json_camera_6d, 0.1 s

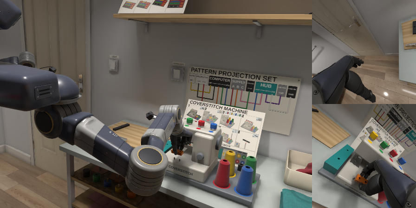R 91 195 1004, -2 94 34, 51 -29 81, 17, tips 14 31 124, 23 63 125, 6 64 125, -10 43 56, -22 42 51. L -598 -21 1222, -6 96 25, 18 26 -95, 96, tips 15 12 123, 21 -106 124, 4 -106 125, -13 -107 122, -28 -104 102. Base. Camera 579, 6 -97 -25
{"right": {"position": [0.091, 0.195, 1.004], "rotation": [-0.861, -0.187, 0.473, 0.508, -0.287, 0.812], "gripper": 0.017, "thumb": [0.014, 0.031, 0.124], "index": [0.023, 0.063, 0.125], "middle": [0.006, 0.064, 0.125], "ring": [-0.010, 0.043, 0.056], "little": [-0.022, 0.042, 0.051]}, "left": {"position": [-0.598, -0.021, 1.222], "rotation": [0.982, 0.014, 0.189, 0.179, 0.262, -0.948], "gripper": 0.096, "thumb": [0.015, 0.012, 0.123], "index": [0.021, -0.106, 0.124], "middle": [0.004, -0.106, 0.125], "ring": [-0.013, -0.107, 0.122], "little": [-0.028, -0.104, 0.102]}, "base": [0.000, 0.000, 0.000]}

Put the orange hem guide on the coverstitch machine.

{"right": {"position": [0.091, 0.198, 1.006], "rotation": [-0.861, -0.187, 0.473, 0.508, -0.287, 0.812], "gripper": 0.002, "thumb": [0.016, 0.047, 0.119], "index": [0.022, 0.055, 0.122], "middle": [0.006, 0.056, 0.122], "ring": [-0.010, 0.042, 0.056], "little": [-0.022, 0.042, 0.051]}, "left": {"position": [-0.598, -0.021, 1.222], "rotation": [0.982, 0.014, 0.189, 0.179, 0.263, -0.948], "gripper": 0.096, "thumb": [0.015, 0.012, 0.123], "index": [0.021, -0.106, 0.124], "middle": [0.004, -0.106, 0.125], "ring": [-0.013, -0.107, 0.122], "little": [-0.028, -0.104, 0.102]}, "base": [0.000, 0.000, 0.000]}
